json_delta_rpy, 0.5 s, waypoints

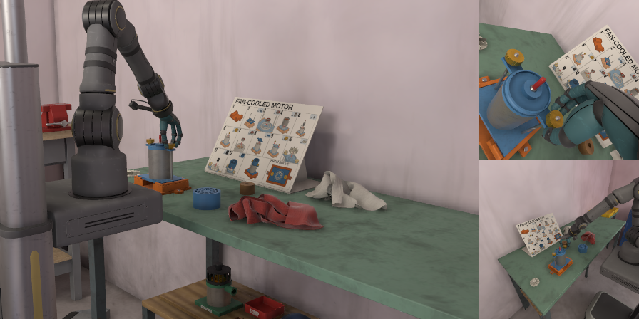R 431 221 150, -2 0 -100, 96 27 -2, 26, tips 12 21 104, 21 59 105, 5 59 105. Base. Camera -620 -1223 463, 67 72 -20, 73 -68 1

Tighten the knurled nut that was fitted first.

{"arm": {"position": {"x": 1.2, "y": 0.0, "z": 1.5}, "rotation": {"roll": 0.2, "pitch": -0.5, "yaw": 14.6}, "grip": 0.34, "thumb": {"thumb_x": -0.3, "thumb_y": -0.7, "thumb_z": 0.0}, "index": {"index_x": 0.0, "index_y": 0.4, "index_z": -0.5}, "middle": {"middle_x": 0.0, "middle_y": 0.9, "middle_z": 0.0}}, "base": {"forward": 0.1, "left": -0.1, "turn_left": 0.0}}
